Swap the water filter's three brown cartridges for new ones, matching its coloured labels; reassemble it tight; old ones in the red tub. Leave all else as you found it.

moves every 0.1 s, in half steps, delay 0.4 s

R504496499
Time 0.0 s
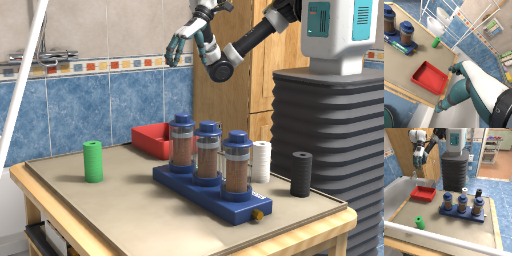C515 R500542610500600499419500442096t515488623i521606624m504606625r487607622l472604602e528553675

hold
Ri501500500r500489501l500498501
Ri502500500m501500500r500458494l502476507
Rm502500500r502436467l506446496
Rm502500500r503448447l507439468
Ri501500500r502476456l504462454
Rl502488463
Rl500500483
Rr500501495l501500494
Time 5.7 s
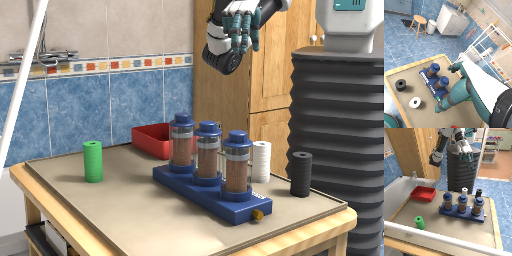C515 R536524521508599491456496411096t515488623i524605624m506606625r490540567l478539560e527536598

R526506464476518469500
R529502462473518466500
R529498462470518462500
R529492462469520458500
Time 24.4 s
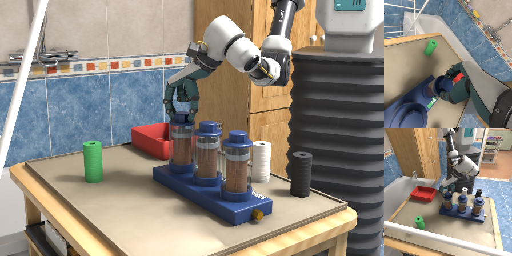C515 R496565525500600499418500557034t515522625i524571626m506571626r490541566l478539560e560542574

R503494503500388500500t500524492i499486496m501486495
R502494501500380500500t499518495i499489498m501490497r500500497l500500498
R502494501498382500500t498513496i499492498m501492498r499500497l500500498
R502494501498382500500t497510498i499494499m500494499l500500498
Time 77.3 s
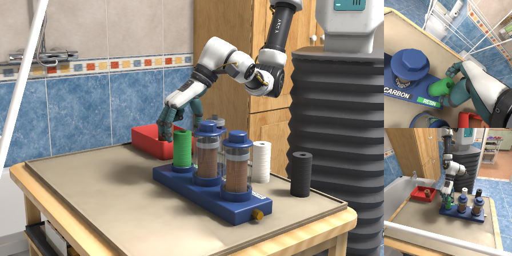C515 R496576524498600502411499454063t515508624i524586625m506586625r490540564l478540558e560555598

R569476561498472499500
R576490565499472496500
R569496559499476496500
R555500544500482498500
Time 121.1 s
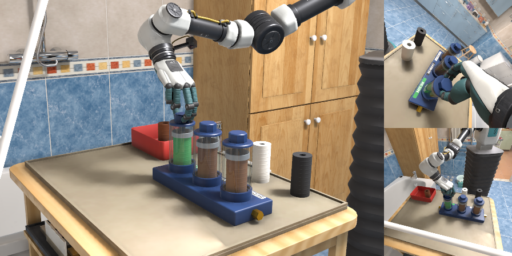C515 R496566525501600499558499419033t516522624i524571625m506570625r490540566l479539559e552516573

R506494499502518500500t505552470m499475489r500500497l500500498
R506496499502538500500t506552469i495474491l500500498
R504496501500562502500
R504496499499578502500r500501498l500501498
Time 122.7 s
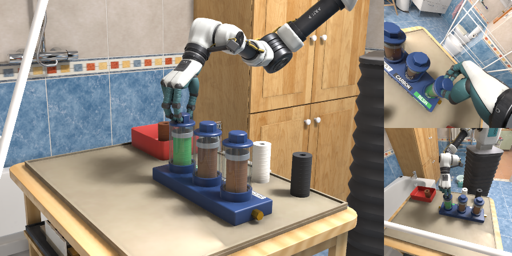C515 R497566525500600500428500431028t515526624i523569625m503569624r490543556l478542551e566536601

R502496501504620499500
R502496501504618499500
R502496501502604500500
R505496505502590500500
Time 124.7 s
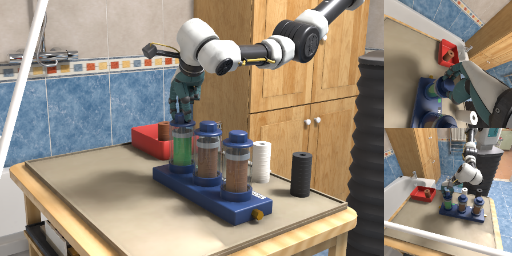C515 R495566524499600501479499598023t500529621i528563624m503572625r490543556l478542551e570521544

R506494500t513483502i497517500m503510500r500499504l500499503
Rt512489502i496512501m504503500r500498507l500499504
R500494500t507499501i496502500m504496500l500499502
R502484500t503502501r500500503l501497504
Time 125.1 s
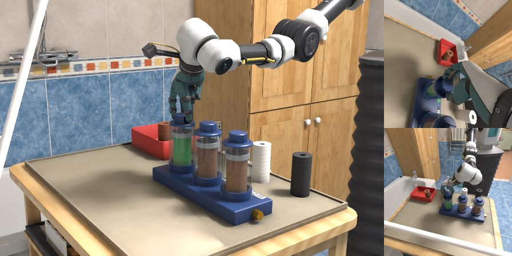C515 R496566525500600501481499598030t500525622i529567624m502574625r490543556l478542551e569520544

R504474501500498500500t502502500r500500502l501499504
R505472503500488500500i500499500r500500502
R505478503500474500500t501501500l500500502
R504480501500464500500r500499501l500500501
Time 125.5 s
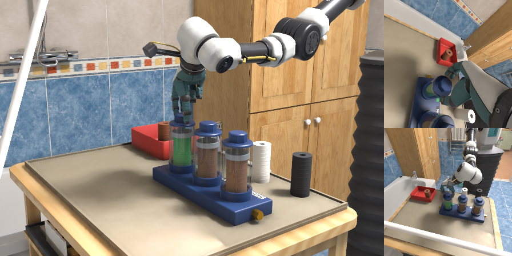C515 R496565525500600500481500598056t512511624i525582625m505582625r490541563l478541555e569519543

R504482499500462500500r500499501
R504482499500462500500
R505484497500460500500
R509484494500460500500
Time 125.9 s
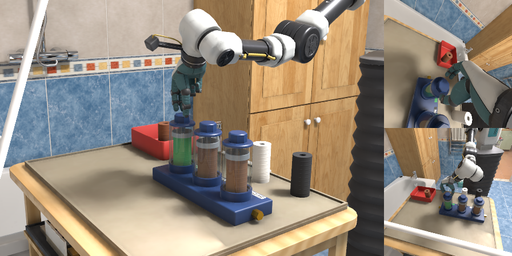C515 R496561525500600500473500596052t514513624i524580625m506581625r490541565l479539559e570522545

R510486491498462500500
R512488491498462500500
R512488489500462502500
R514490488500462502500
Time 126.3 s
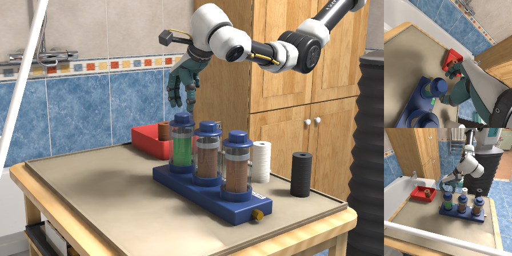C515 R497558524501600500448500585052t514513624i524580625m506581625r490540566l479539560e572529550

R513492486500460500500
R515496486500460500500
R514494484500462500500
R518498481500462500500
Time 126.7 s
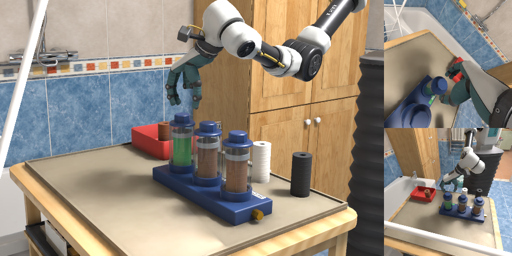C515 R499556522500600500425500566052t514513624i524580625m506581625r490540566l479539560e576536555

R517498479498462500500
R521500476498462500500
R526500471500464500500
R537504458500474500500
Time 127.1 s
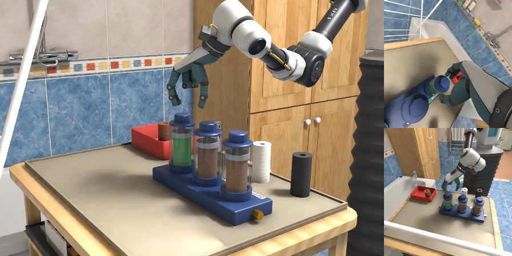C515 R501556519500600501411500546052t514513624i524580625m506581625r490540566l479539560e578539558

R544508445
R541508450500502500500
R529504462500512500500
R518500481500530500500
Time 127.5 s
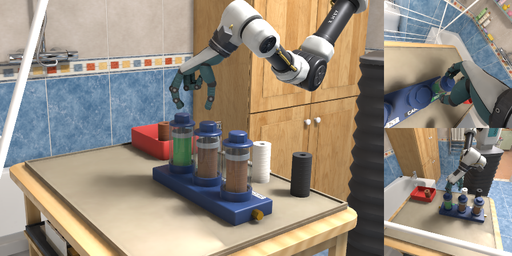C515 R504556514500600500402500521052t514513624i524580625m506581625r490540566l479539560e580542561

R507498494500548500500
R502496501500566500500
R502496501500578500500
R504496501500570500500
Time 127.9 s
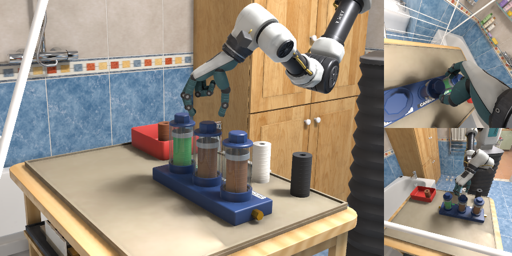C515 R512559504500600500402500521052t514513624i524580625m506581625r490540566l479539560e588542551

R502494501500554502500
R502496501500530500500
R502496501500512500500
hold
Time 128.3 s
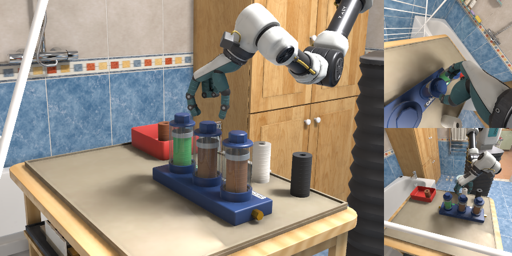C515 R512559504500600500422500563052t514513624i524580625m506581625r490540566l479539560e585534541

hold
hold
R504506499
R502516500t501505500i500495500m500495500
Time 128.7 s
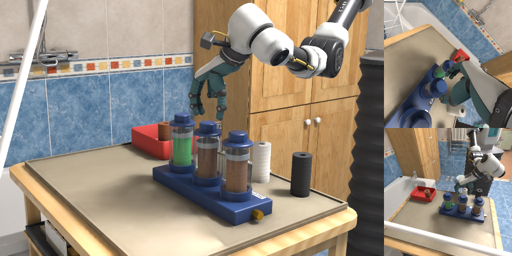C515 R512559504500600500435500576052t514513624i524580625m506581625r490540566l479539560e584531539

R502524500
R502526501i500495500m500495500
R504522501t500504500i500495500m500495500
R504514501t500504500i500495500m500495500
R502504500i500495500m500495500
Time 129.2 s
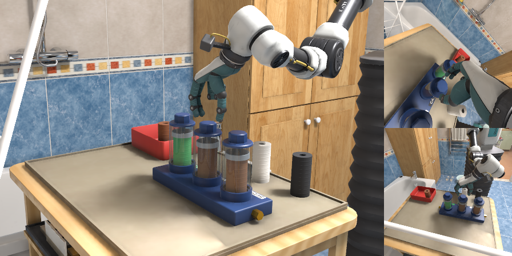C515 R512561504500600500435500576047t515516624i524578625m506578625r490540566l479539560e585531539

R502500501t500504500i500495500m500495500
Rt500504500i499500500m500495500
Rt500499500i499500500m500499500
Rt501514497i499493499m500494498r500500499l500500499
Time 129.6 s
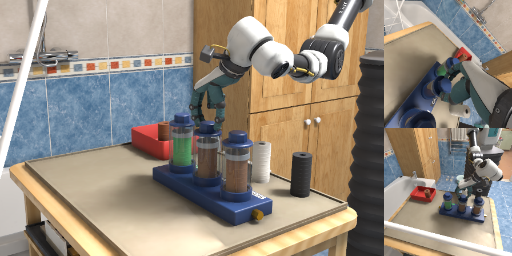C515 R512566504500600500435500576038t515520624i524572625m506573625r490540566l479539560e585532540

R504496499500490500500t503529491i499484496m499487494r500500497l501500497
R504496499500472500500t504540483i498479493m499481491
R502496500498448500500t504539484i498479493r500500497
R502496500498420500500t504541482i497476492m500479491r500500497l501500497
R500494500498398500500t502545478i497472490m500478490
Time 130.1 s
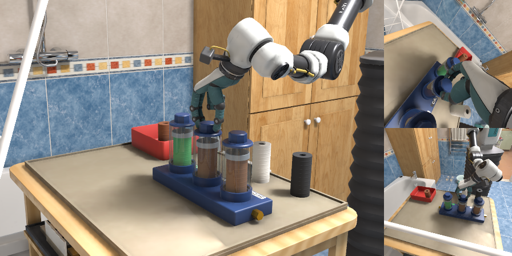C515 R512566504500600500435500576033t515522624i523570625m506569626r490540566l479539559e585532540

R499494496500386500500t500550473i497469488m500476489r500500497
R501494496500378500500t498551470i497468487m500476488r500500497l500500498
R503496495498378500500t499552470l500500498
R505496495498380500500t505552470i491471488r500501498l500501498
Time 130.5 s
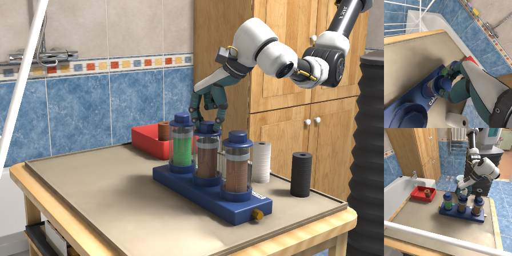C515 R512566504501600500410500544028t522525624i523570625m505566624r490540561l479539555e589542551

R507496494498382500500t511551471i489474489m496473487
R508496498498384499500t516550471m494471486l500501499
R508494500500386498500t520550471r499501499l500501499
R504496501500388498500t520551470i494473488
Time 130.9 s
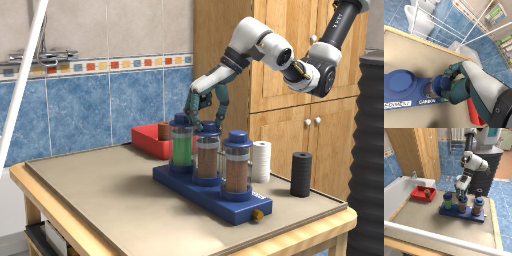C515 R511566504500600501406500465025t508526623i531565625m510568625r490540558l479539553e584547569

R504496499499388496500i496470487r500501499l500501499
R506496499499390496500t512551470i497468487m502474487r500501499
R510496499500392498500
R511496501500396498500
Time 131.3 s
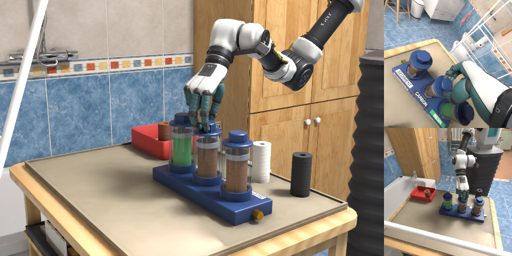C515 R512566504499600501452500413027t508526623i524568625m503568625r490541557l479540552e574543581

R511496501501404498500i496467486m502476488r500502499
R511496501501418498500t505546477i498471489m503480490r500501500
R514496505501446498500t501521494i498487497m501491497
Rt499500500i496501500m497499499r500499500
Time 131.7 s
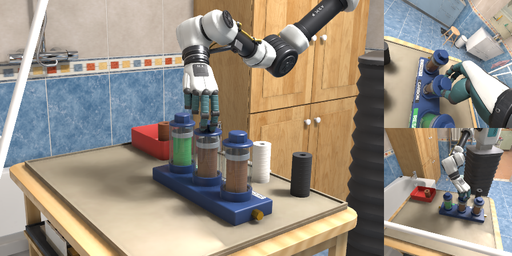C515 R511566504499600500533501406027t517526624i523570626m502565624r490542556l478541551e562529571

R512496507501498498500t500498500i497504500m498502500r500499500
R510496506501508498500t501497499i499506500m499505500
R507498504501528498500t502489499i500513500m499513500r500499504l500500502
R505498503502550500500t501490500i500507500m501515500l500499503
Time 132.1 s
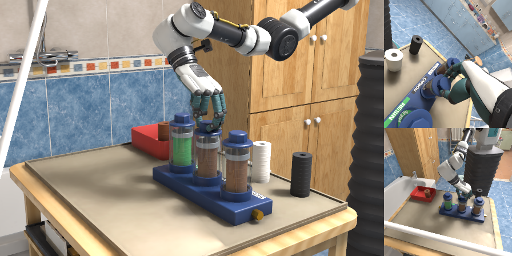C515 R511566503499600499572500430027t517525624i527569626m505565625r490543556l478541551e559520559

R503498503502576500500t500493500i500502500m503508500r500499507l501498506
R502496501500594500500t499500500m503501500l500499504
R504498501500606500500t499503500r500499504l500500502
R506496500500608500500l500500502
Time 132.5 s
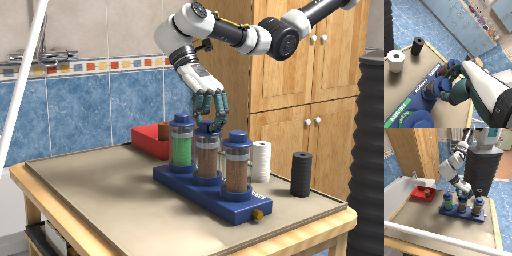C515 R512566503500600500564500423046t517516624i523579626m503575625r490541558l478541552e560525565

R504496499498608499500r500500502
R504496499498612500500
R504498499500614500500l500500501
R504498499500616500500l500500501
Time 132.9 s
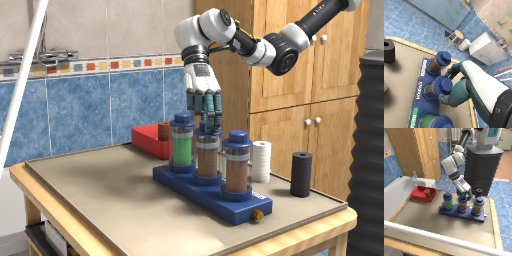C515 R512566504499600501513501401051t516513624i523579626m506579625r490540564l478540556e564534578

R502498500502618500500
R502496500502620500500
R502498500502620500500
R504498499502620500500
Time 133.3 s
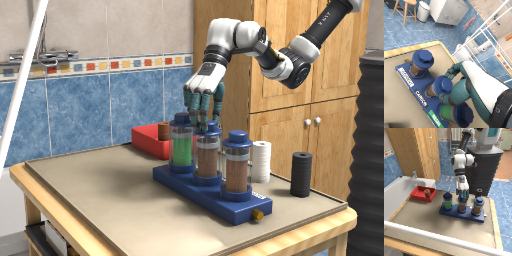C515 R512566504500600500433500426049t515515624i523579626m506579625r490540566l478540558e579546576

R504498499504620499500t500509500i500494499m501491500
R504496499504618499500t500510500m501490500
R504496499504610499500t500504500i500495500m500495500
R504494501502590500500t500503500i500496500m500497500
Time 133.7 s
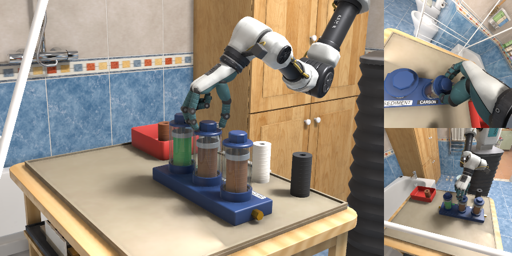C515 R512565504500600499401500488049t515515624i523579626m506579625r490540566l478540559e587547562

R504494501502562500500t500498500i500496500m499500500
Rt500505499i500498499m500497499
R504496501500494500500t503526493i499489498m499488496r500500498l501500499
R504496501500462500500t505541484i498482495m499481492r500500497l501500497
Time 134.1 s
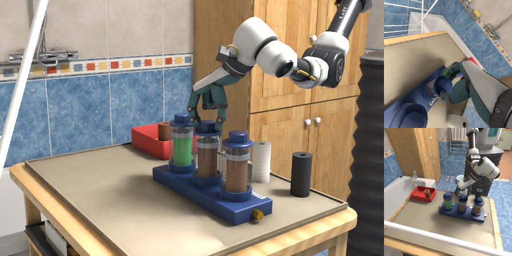C515 R512566504500600499423501563035t515522624i523573625m507572625r490540566l478540559e587536544

R502496501500436500500i498481494
R502494501500408500500t503537485i498480494m500481493r500500497
R500494502500390500500t502534488i498481495m501483494r500500497l500500498
R500494502498382500500t501529490i499484496m501485495l500500498
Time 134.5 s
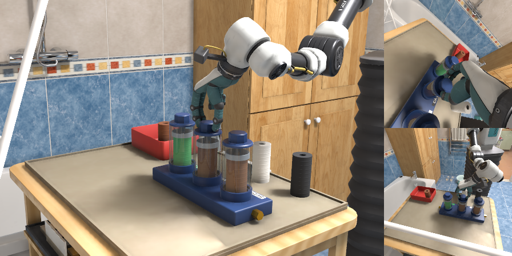C515 R512566503500600500440500580032t515523624i523571625m506570625r490540565l479540559e584530539

R502496500498382500500t500524493i499488497m501488496r500500497l500501498
R504496499500380502500t499518495i499491498m500492497l500501498
R504496499500380502500t499514497i499493499m500493498r499501497l500501498
R504496499500382500500t499508498i499496499m500496499l500501498
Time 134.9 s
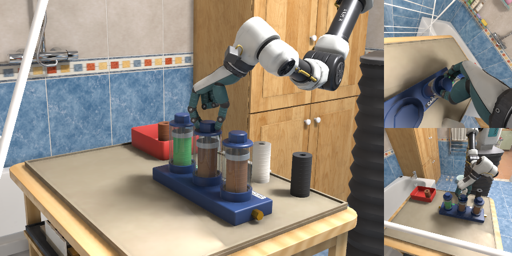C515 R512566504501600500406501535030t516524624i523570625m505568625r491540561l479540556e589542550

R504496499500386498500t499507499l500501498
R506496499500388498500t499509498r500501499
R506496500500386498500t500516496i499492498m500492497r500502499
R506496500500388498500t502525493i499488497m500488496
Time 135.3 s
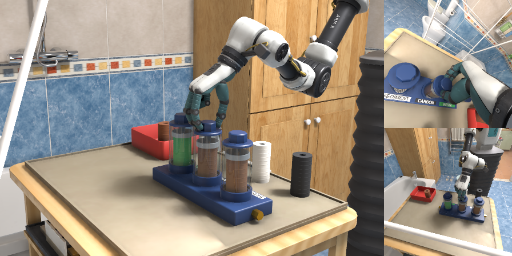C515 R512565504500600501416500445031t515523624i524571625m506569625r490541558l479541553e580547574

R506496500500392498500t503529491i499486497m500485495
R506496500500394498500i499485496m500485494
R506496500500398498500m500486495
R506496500500408498500t503525493i498488497m500487496
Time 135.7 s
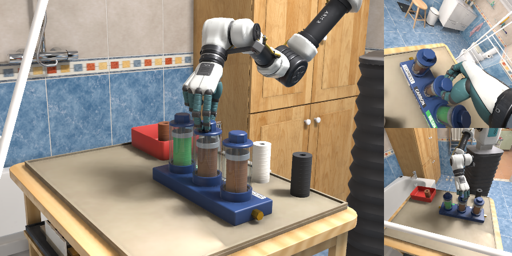C515 R511565504499600501479501402031t514523624i523570625m506569625r490542556l478542551e567538581

R506496500500422498500t502520495i498491498m500490497r500501499
R507496502500444498500t502517495i498493498m500492497
R509496502500472500500t501512497i499495499m500494498
Rt500510498i500496499m501495498
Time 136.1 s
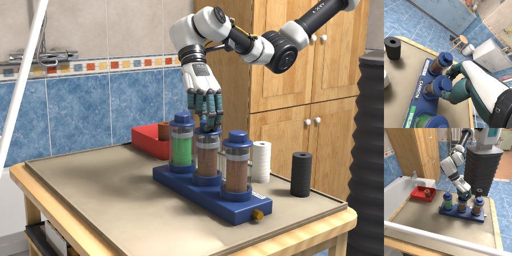C515 R511565504499600500541501409030t514524624i524569625m506569625r490543556l478542551e562529571

Rt501514497i500494499m501494498
R507496502502500500500t501522495i499491498m500491497
Rt503525493i499489497m500489496
R507496502
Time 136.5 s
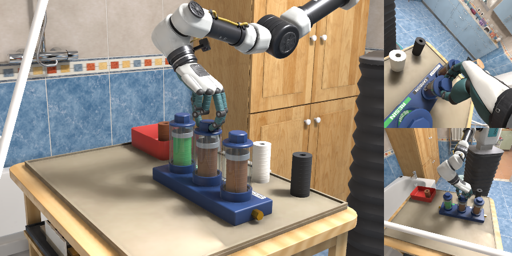C515 R511565503500600499573499432031t515523624i523570625m506568625r490543556l478542551e559519558

Rt502518496i499492498m500491497
R507496502502504500500t501506499i499497500m500497499
R507496502502510500500t500499500i500501500m500501500
R505496503500530500500t500497500i500504500m500504500
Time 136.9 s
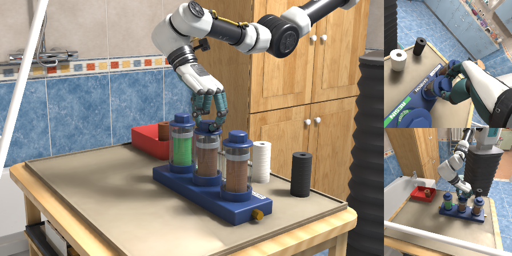C515 R511565503500600500574500433031t514523624i524569625m506568625r490543556l478542551e559518558

R504498501500550502500t500496500i500506500m500505500
R503498503500576500500t502493500i500509500m500509500r500498504l500498504
R504498501500592500500t502495500i500505500r500499503l500499503
R504496501500602500500t501498500i500503500m500504500r500498507l501498506
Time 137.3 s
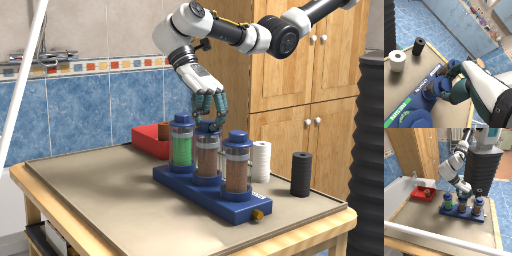C515 R512565503500600500571500430034t513521624i524570625m506569625r490543556l478542551e559519559

R506496499500604500500r500499504
R504496499498608500500r500500504l500500503
R504498499498610500500r500500502l500500502
R504498499500614500500r500500502l500500502
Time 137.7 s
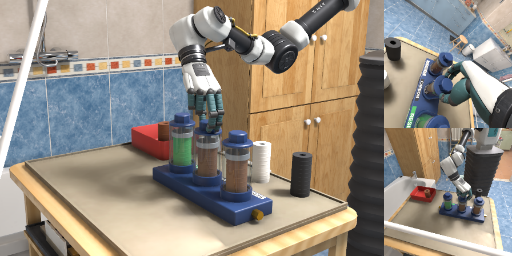C515 R512565504500600501516501401048t515515624i524578625m506578625r490542560l478540554e564533577

R502496500500616500500
R502498500502618500500r500499502
R502498500502620500500
R504498499502618501500t500505500i500495500m500495500
